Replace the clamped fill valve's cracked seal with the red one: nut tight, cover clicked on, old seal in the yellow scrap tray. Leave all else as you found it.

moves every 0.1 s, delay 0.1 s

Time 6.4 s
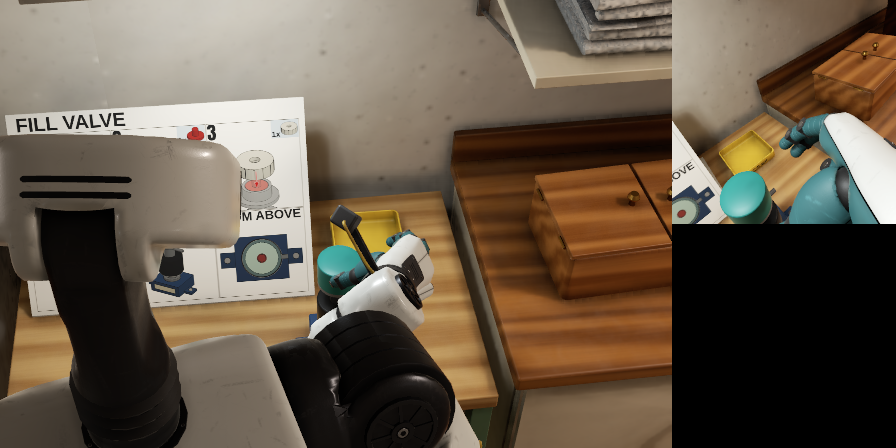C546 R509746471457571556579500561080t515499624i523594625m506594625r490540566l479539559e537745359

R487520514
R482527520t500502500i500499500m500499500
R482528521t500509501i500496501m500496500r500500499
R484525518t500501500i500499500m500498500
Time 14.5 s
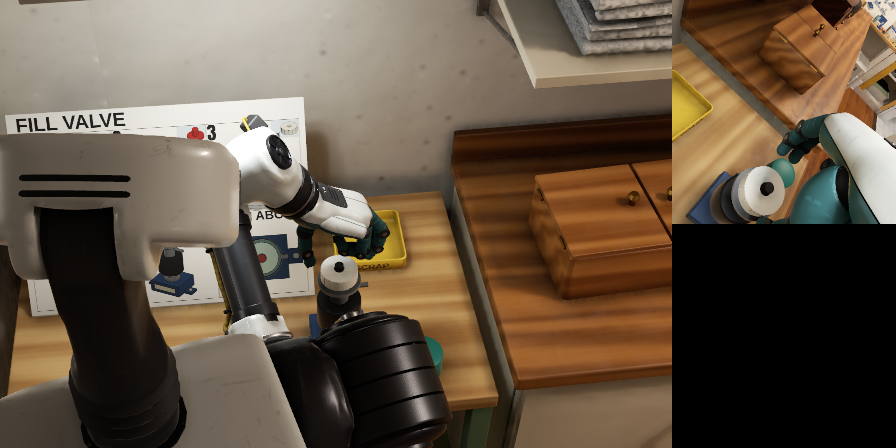C546 R500755483500600500597500525062t515508624i524585625m506585625r490540566l478539559e488740405

R500521499500511500500t500507500i500497500m500497500r500500499
R500519499500506500500t500501500i500499500m500499500
R500512499m500499500
hold
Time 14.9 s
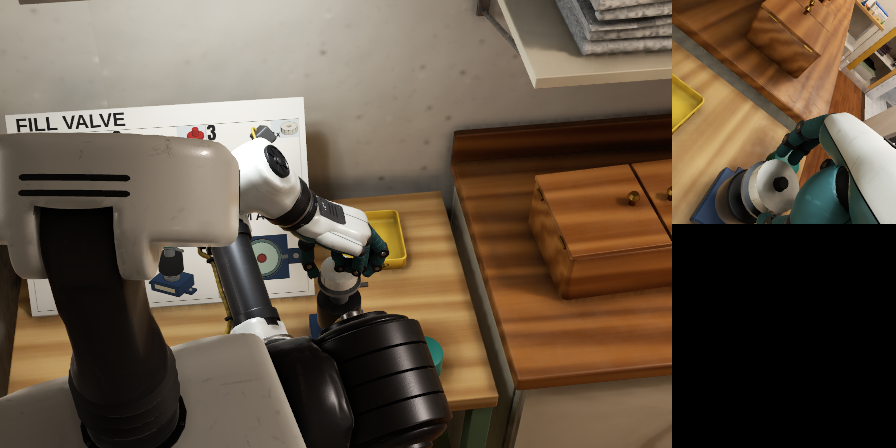C546 R501762483500600499599500514058t515511624i523583625m506584625r490540566l478539559e488740405

R499501499
Rt500505500i500495500m500495500r500500501
hold
Rt500505500i500495500m500495500
Rt500504500i500495500m500495500
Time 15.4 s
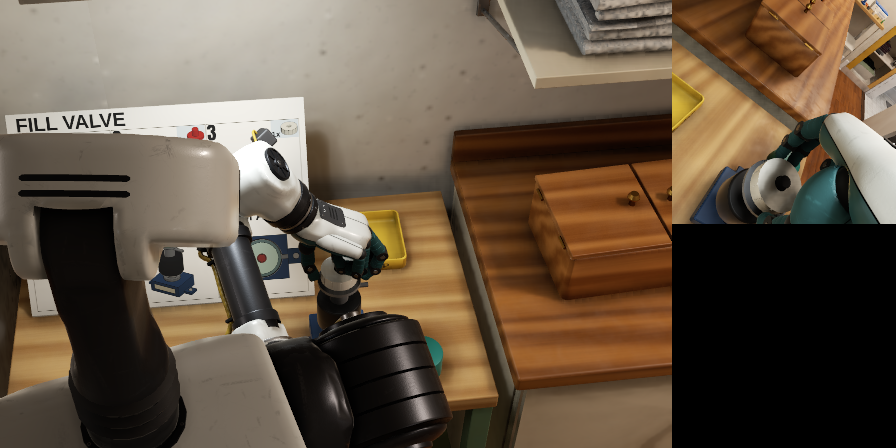C546 R500762483500600500599500514050t515514624i523579625m506579625r490540566l478539559e488740405

Rt500504500i500495500m500495500
Rt500499500i500499500m500495500
Rt500507500i500497500m500497499r500500499
Rt502523496i499490498m500490497r500500497l501500498
Rt503537489i498482496m499484494
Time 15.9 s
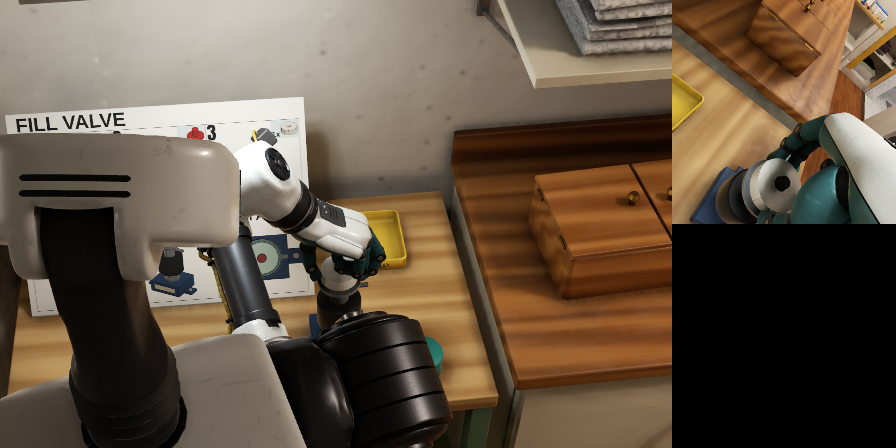C546 R501762483500600500599500514045t515516624i524576625m506575625r490540566l478539559e488740405

Rt504539487i498481495m499482493r500500497l501500497
Rt504539486i498479495m499480493r500500497
Rr500500497l501500498
Rr500500497l500500498
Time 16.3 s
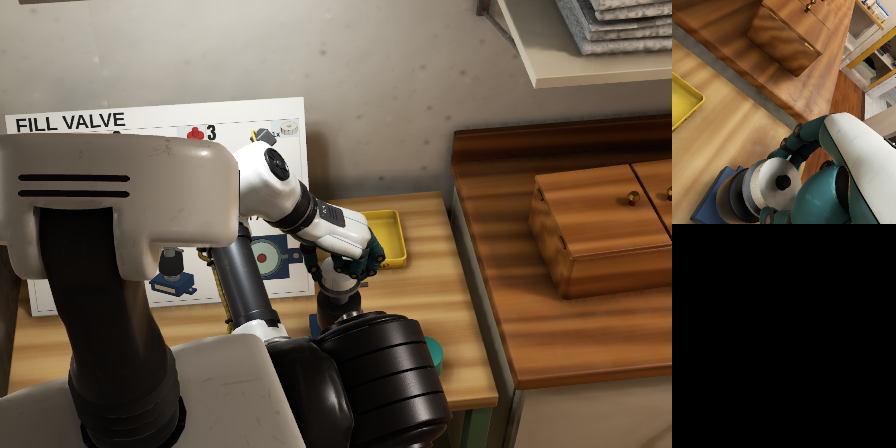C546 R500762483500600500599500514042t514518624i524575625m506575625r490540562l479539556e488740404

Rr500500497l500500498
hold
Rr500501497l500501498
hold
hold
